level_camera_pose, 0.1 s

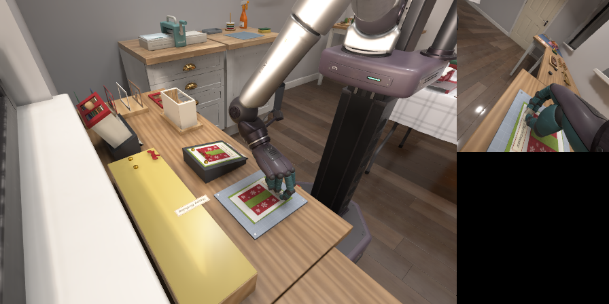R 139 462 440, 10 99 -13, 59 -17 -79, 10, tips 17 37 122, 23 60 125, 6 63 125, -10 41 58, -22 42 52. Base. Camera 486, 0 60 80, 100 0 0
R535616360510599487559483421010t500500500i500500500m500500500r500500500l500500500 B500500500

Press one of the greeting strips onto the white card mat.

R536616359511598486559483421037t497480502i500513499m500504500r500500504l501498505
